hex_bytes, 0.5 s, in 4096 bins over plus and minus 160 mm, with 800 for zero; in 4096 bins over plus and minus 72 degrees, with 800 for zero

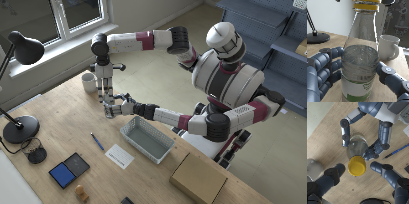R -192 759 787, 0 100 0, 13 0 -99, 41, tips 0 -30 145, 23 102 129, 0 29 146, -23 102 129. L -188 865 784, -92 12 36, 37 0 93, 51, tips 0 36 144, 23 -31 146, 0 -32 146, -23 -32 146. Camera 979, 3 74 68, 100 -4 0

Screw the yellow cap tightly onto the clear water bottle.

8057FD80C7FD800711CA980085880080080080080078E801800800800800801800800800800B74800800800800800800800800800800800800
